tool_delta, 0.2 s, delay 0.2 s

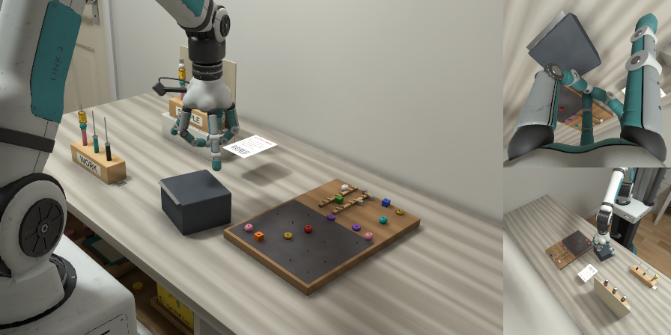R -75 474 1019, 1 100 0, 85 0 53, 11, tips 0 -14 132, 97 -32 142, 8 11 132, -7 11 132, -93 -30 144. Base. Camera 622, 2 46 89, 100 -3 0

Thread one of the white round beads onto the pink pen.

R603448474500500493489t500505496i502499498m496495496r503495497l500500500 B500500500
